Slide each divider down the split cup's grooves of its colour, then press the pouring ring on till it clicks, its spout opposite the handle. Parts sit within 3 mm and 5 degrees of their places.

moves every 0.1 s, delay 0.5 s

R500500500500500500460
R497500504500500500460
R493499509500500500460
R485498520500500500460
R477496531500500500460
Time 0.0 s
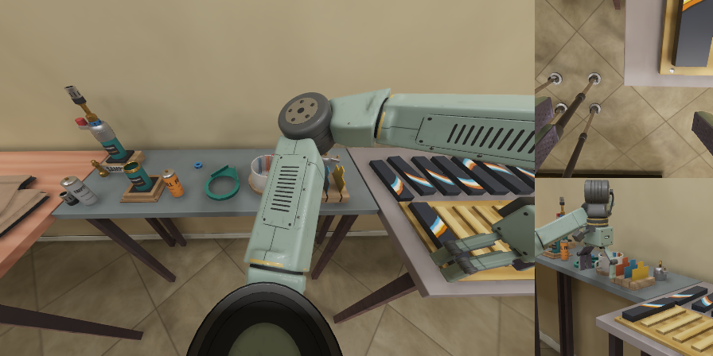C545 R590582275500600500600500502120e519544327

R471496539500500500460e459508508
R468496542500500500460e449499503
R467495545500500500460e448499500
R466495545500500501460e449496495
R467496544500501501460e454498493
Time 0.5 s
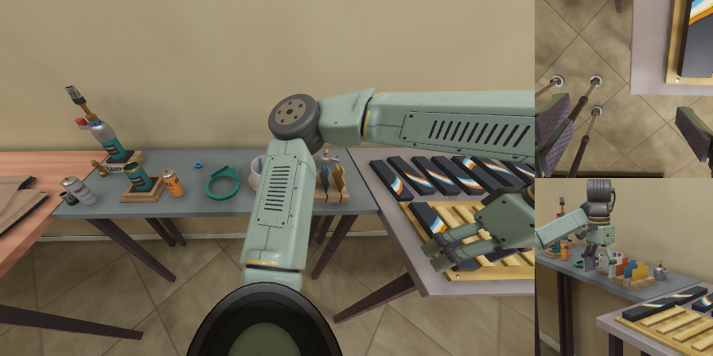C545 R585582281500600500600500502092e515545328

R467495544501501501464e457499492
R467494544501500500500e459495488
R467495545e461497487
R467495545e465495485
R467496545e472495486
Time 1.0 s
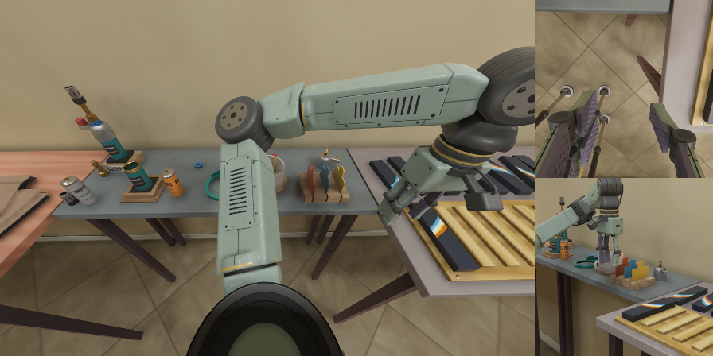C545 R568579304500600499600500502046e489547330

R467495545e476499489
R467495545e480502491
R471499539e482495488
R475505533501501501500e486495490
R484510521
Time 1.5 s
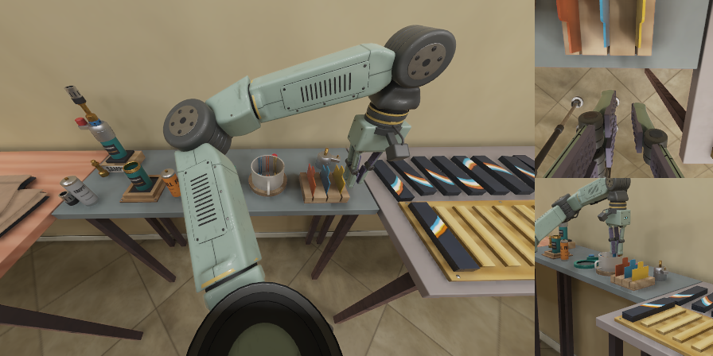C545 R551576327501600500600499502015e467546324

R493515511
R498513504
hold
hold
hold
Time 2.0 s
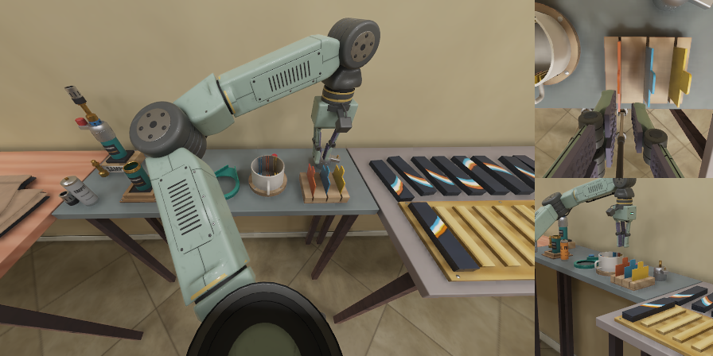C545 R536577348500600500600500501015e457545319

R500501500
R500506500
R500513500
R500523501
R501530501
R501527500
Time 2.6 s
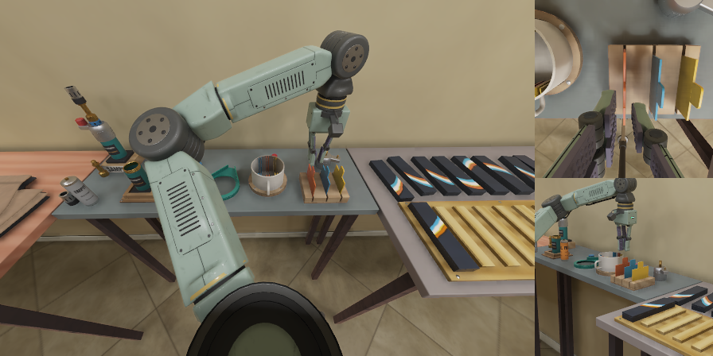C545 R535581350500600500600500501015e455547319

R500518500
R499508500
hold
R500500500
R500500500500500500485
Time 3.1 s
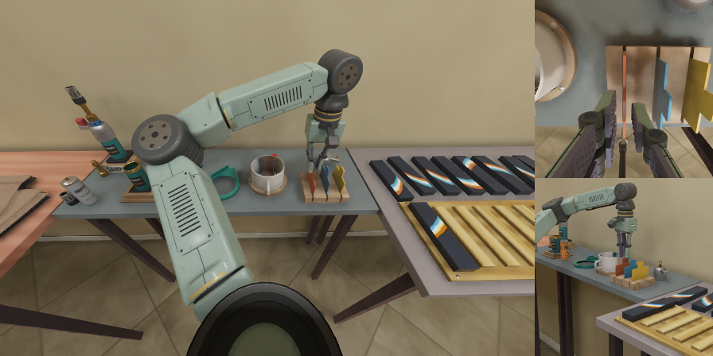C545 R535588350500600500600500501015e453552320

hold
hold
hold
hold
hold
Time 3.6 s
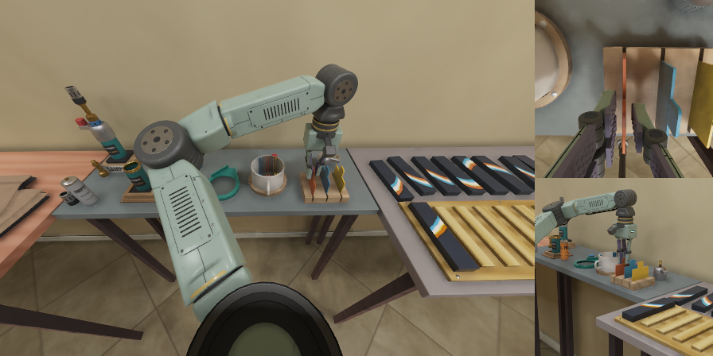C545 R535594350500600500600500501015e453554320

hold
hold
hold
hold
R500493500
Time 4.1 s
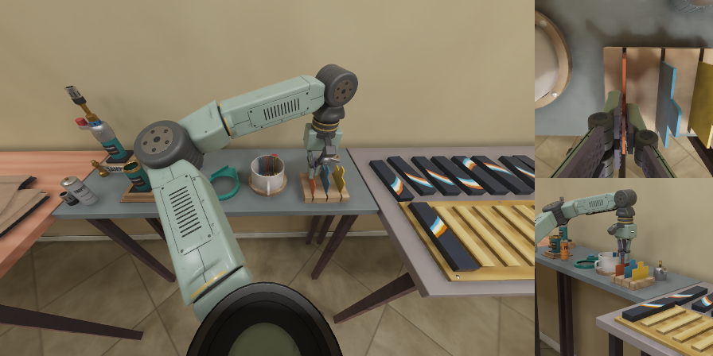C545 R535594350500600500600500501002e453554320

R500483500
R500468500
R500456500
R499450500
R495451501
R483461504
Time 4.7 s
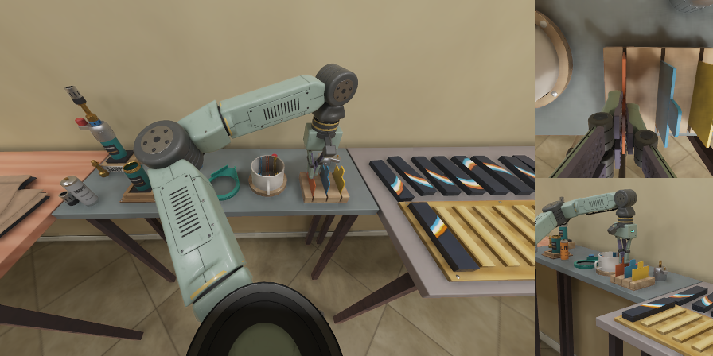C545 R535593350500600500600500501002e453553320

R470476508
R457489512e477499484
R450497514e472494476
R448500514e472496475
R449502513e475503480
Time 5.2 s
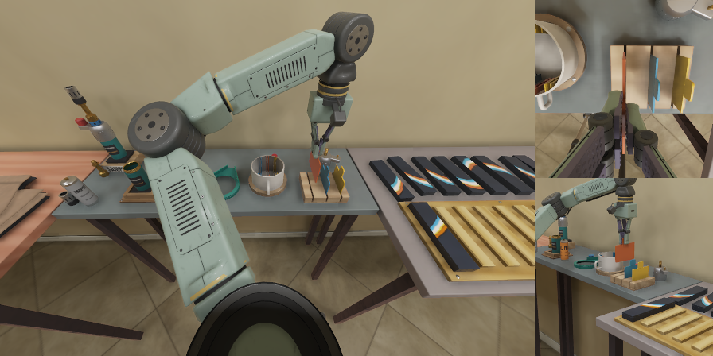C545 R534572350500600500600500501002e456543318

R461510510e480510488
R473517508e484505488
R487519504e490497488
R496517501e494497492
R500510500500500500500
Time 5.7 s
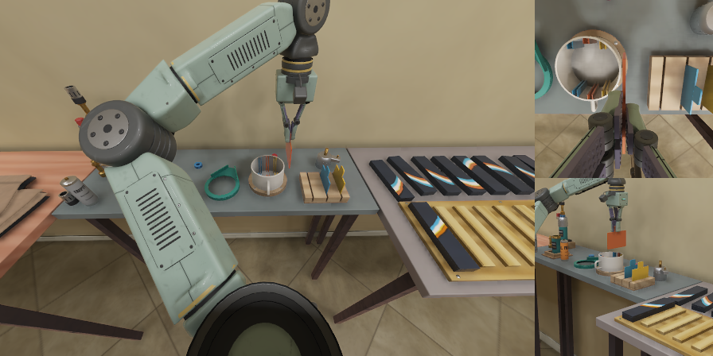C545 R512565356500600500600500501002e445541308

R500504500
hold
hold
R501503500
R501507500
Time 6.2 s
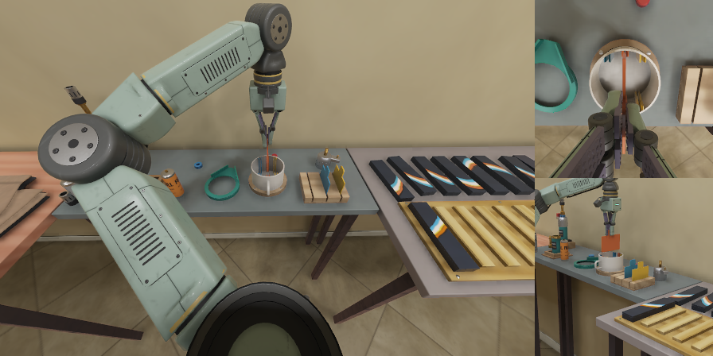C545 R500572360500600500600500501002e438542302

R501509500
R500509500
R500511500
R500516500
R500525500
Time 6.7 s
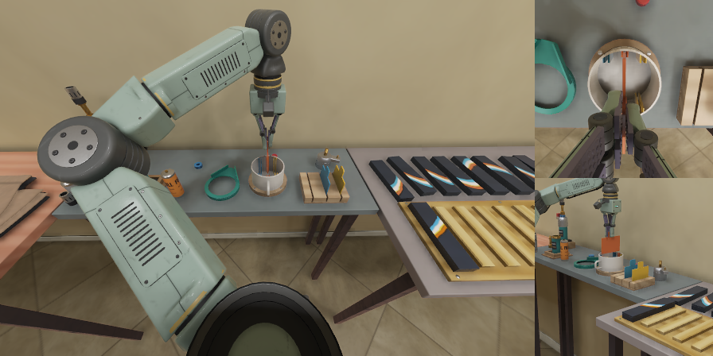C545 R500574360500600500600500501002e437543302

R500533500
R500532500
R500525500
R500516499
R500512499
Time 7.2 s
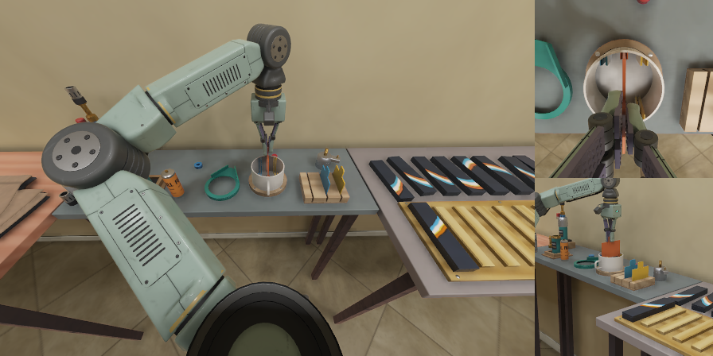C545 R500580360500600500600500501002e436546303

R500507500
hold
hold
R500504500500500500510
R500504500500500500504
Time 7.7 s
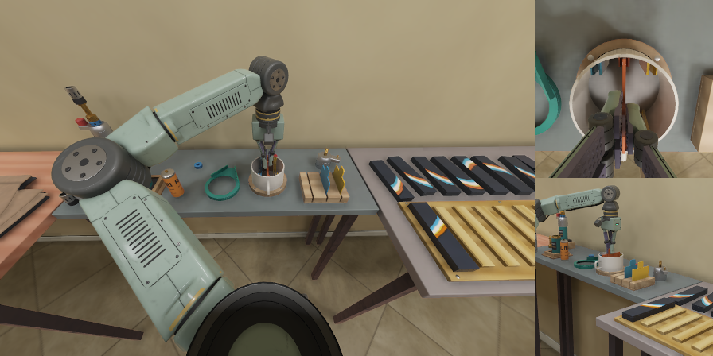C545 R500593360500600500600500501002e433553303

hold
hold
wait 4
R501495500
R501489501
R501478500
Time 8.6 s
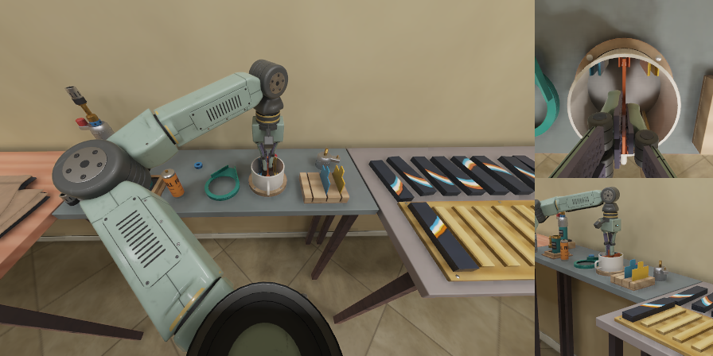C545 R500594360500600500600500501006e433553303

R501466500
R507465498500500500505
R518471497
R531483494
R543494492e523486514
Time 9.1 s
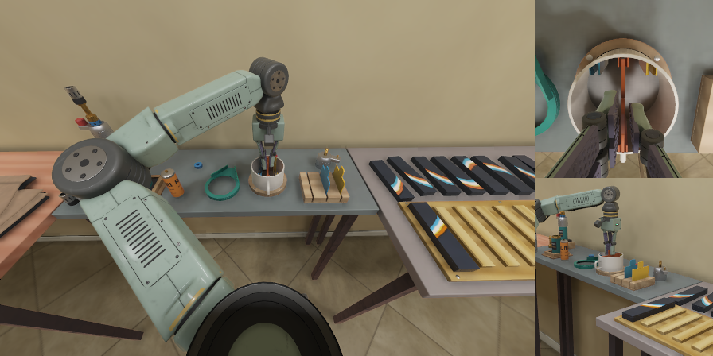C545 R500592360500600500600500501010e433553303

R550501490
R553503490
R553503490
R553503490
R547505490
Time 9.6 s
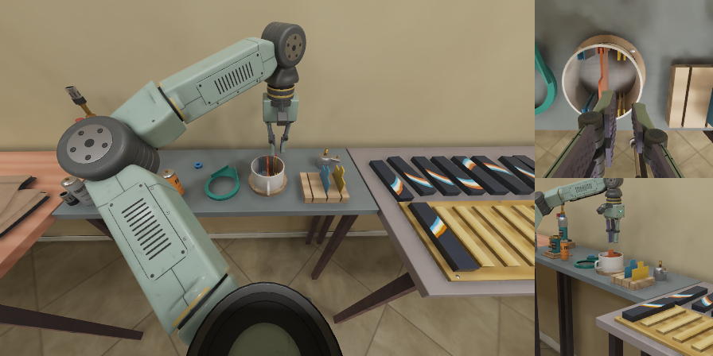C545 R508578358500600501600500501015e439545305

R538508492
R525512495
R512514498
R504512500
R501506500
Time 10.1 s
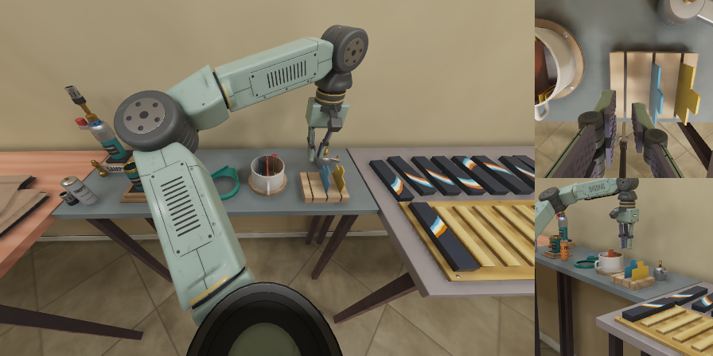C545 R535579353499600500600500501015e456539315

hold
hold
hold
R499504500499500500500
R499509500
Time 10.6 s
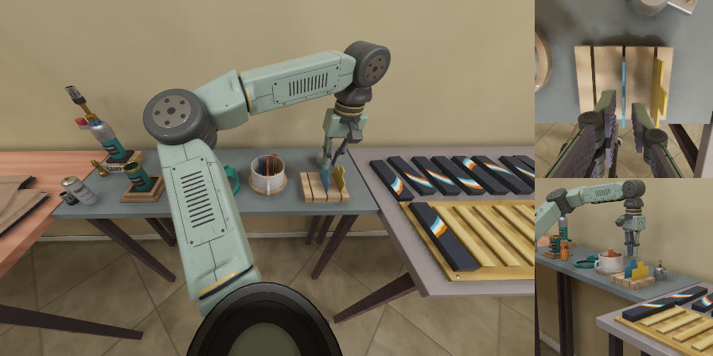C545 R547585350500600500600500501015e463540320

R499516501
R499521501
R500519500
R500512500
R500506500
Re499497498
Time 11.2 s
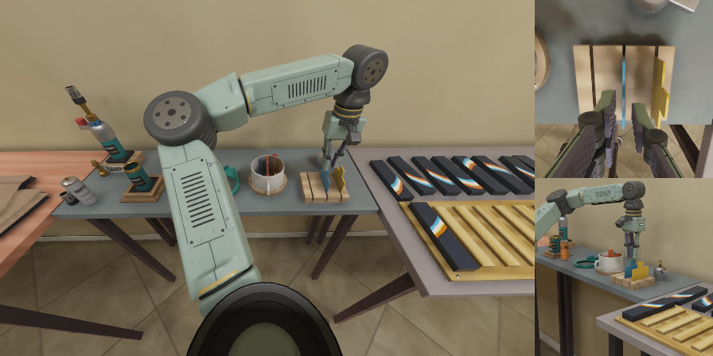C545 R547587350500600500600500501015e463541320

hold
R500499500500500500485
hold
hold
hold
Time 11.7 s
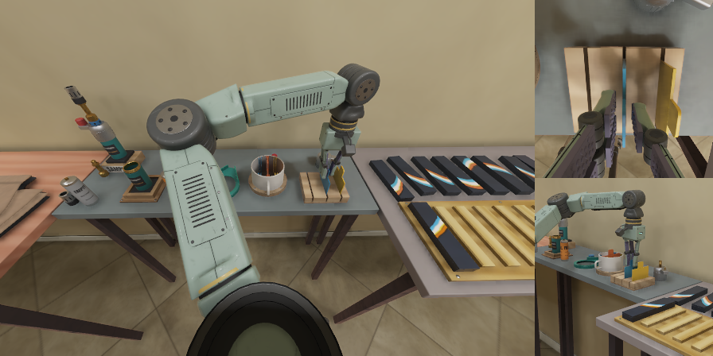C545 R547594350500600500600500501015e462545321

hold
hold
hold
hold
hold
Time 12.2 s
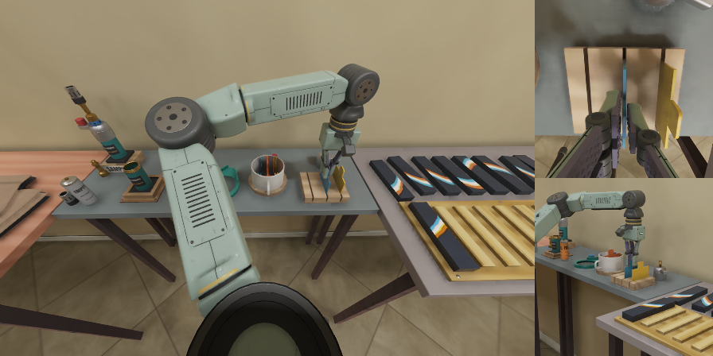C545 R546594350500600500600500501003e462544321

hold
R500494500
R500485500
R500471500
R500460500
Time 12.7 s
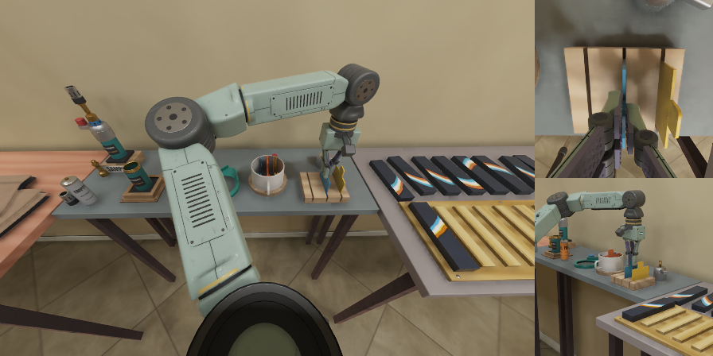C545 R547594350500600500600500501002e462544321

R499452500
R497452500
R488461502
R477474504
R463486507
R453495508
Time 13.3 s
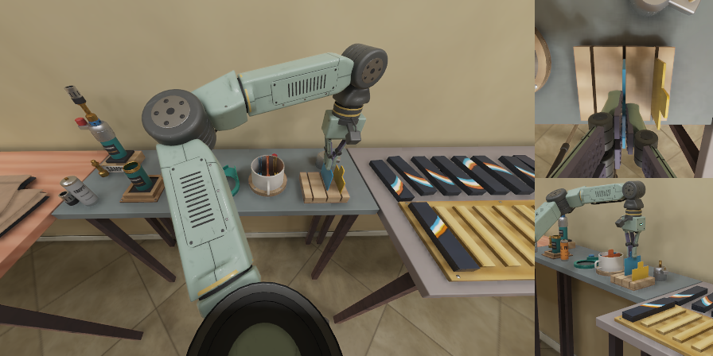C545 R546583350500600500600500501002e463539319

R448500509e466507483
R447500510e468507482
R447500509e470508482
R448500509e473509482
R451500509
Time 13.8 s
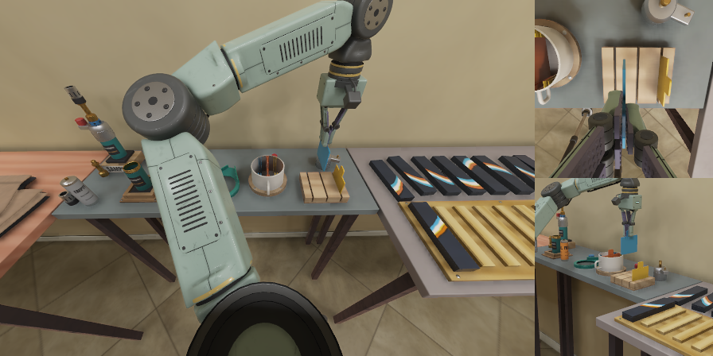C545 R537565352500600500600500501002e460534314

R454502508
R464510506
R477518504
R490520502
R497516501
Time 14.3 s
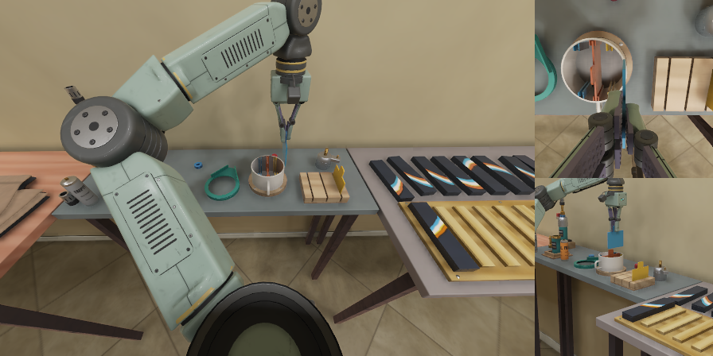C545 R510565357501600500600499501002e444538305

R500509500
hold
hold
hold
R500504500
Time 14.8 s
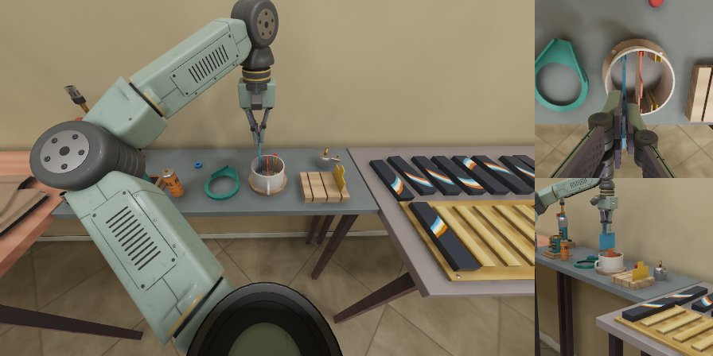C545 R494571360500600499600500501002e435544301

R500508500
R500511500
R500513500
R500521500
R500530500e493504494
R500535500e493499491
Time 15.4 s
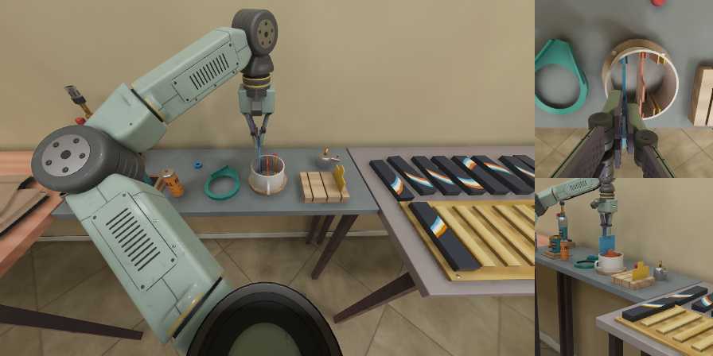C545 R494573360500600500600500501002e434546301

R500533500e493503493
R500525500
R500516500
R500508500
hold
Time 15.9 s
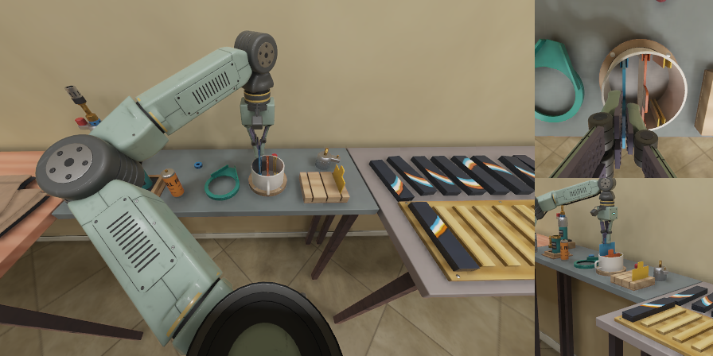C545 R494583360500600500600500501002e432549300

hold
R500504500500500500510
R500504500500500500504
hold
hold
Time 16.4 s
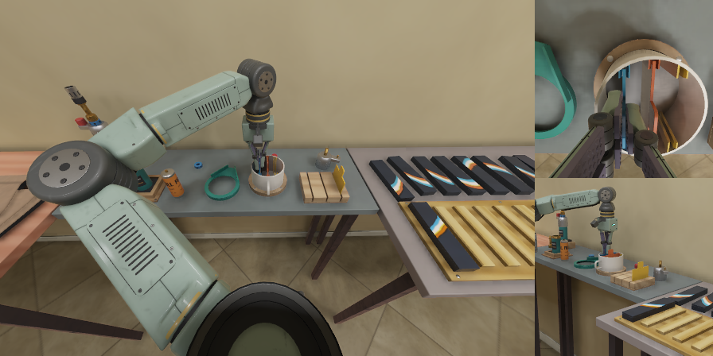C545 R494594360500600500600500501002e430551299

R501495500
R500488500
R501477500
R502464499
R511462499500500500505
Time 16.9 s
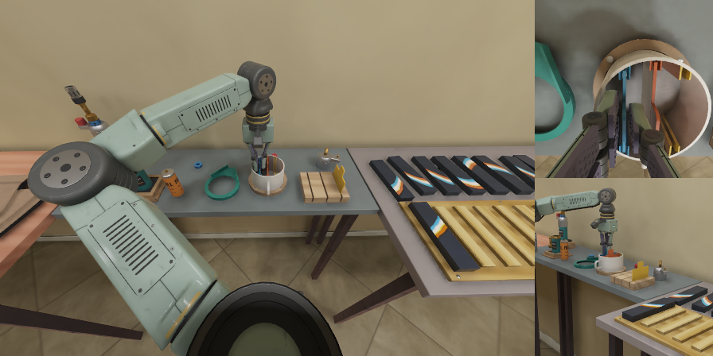C545 R494595360500600499600500501010e430551298

R523472497
R537485495500500500500
R548495493
R556500492e528488520
R556502492
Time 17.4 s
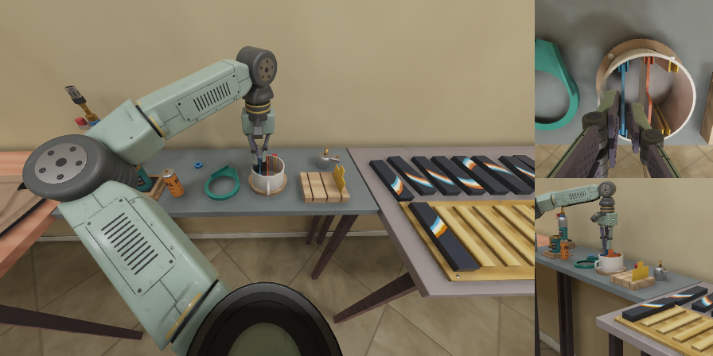C545 R494588360500600500600500501010e432547298

R556503492
R557503492
R556502493e537505527
R556502492e539508527
R553504493
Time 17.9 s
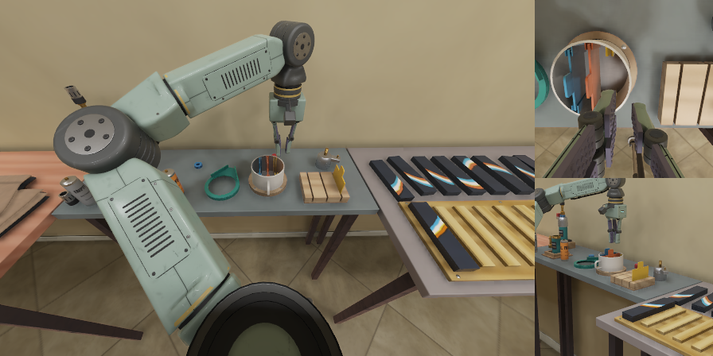C545 R514578357500600500600500501015e443540306

R544507494
R530511496
R515515498
R504513500
hold
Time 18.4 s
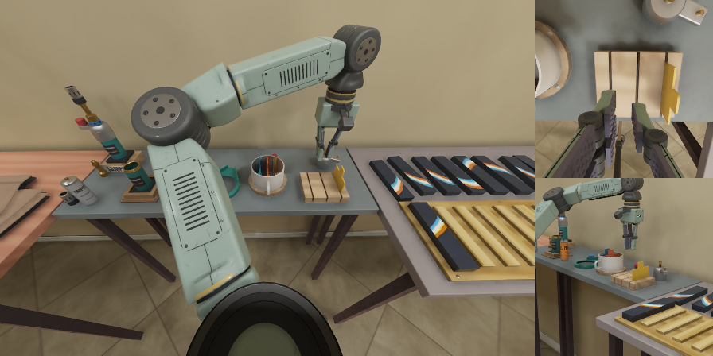C545 R544579352500600499600500501015e463539319

R500501500
hold
hold
R499504500501501500500
R499509500
